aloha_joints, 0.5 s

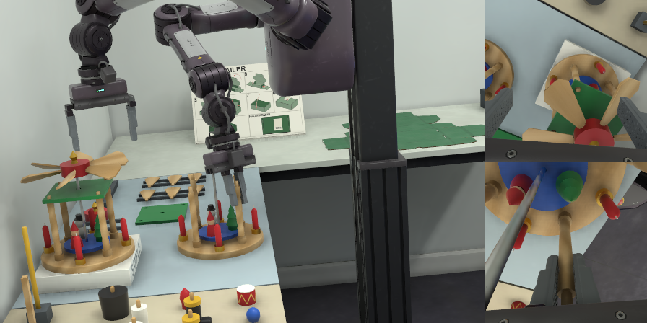R joints 89 -9 -114 103 -52 -4 80, 242 151 122, -13 23 -97, -87 -50 0, 14. L joints 129 44 -129 98 -75 25 69, 505 271 320, 0 0 -100, 93 36 0, 110. Torso joints 784. Base. Camera 234 1754 649, -1 -96 -26, -100 3 -9
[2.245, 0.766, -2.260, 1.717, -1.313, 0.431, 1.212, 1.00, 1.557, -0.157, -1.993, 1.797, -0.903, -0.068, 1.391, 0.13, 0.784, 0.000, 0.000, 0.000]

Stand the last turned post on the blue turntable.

[2.245, 0.766, -2.260, 1.717, -1.313, 0.431, 1.212, 1.00, 1.549, -0.160, -2.000, 1.789, -0.901, -0.068, 1.386, 0.33, 0.784, 0.000, 0.000, 0.000]
